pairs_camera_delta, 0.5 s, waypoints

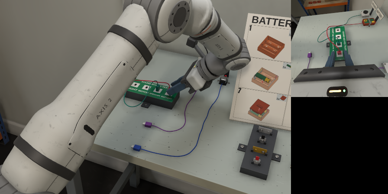R 84 -27 1074, -65 38 66, 41 -55 73, 28. Camera 680, -1 -80 -60

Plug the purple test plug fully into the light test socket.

position x=-2 y=-17 z=-44 rotation rx=+19.5 ry=-12.5 rz=-20.8 grip=-6
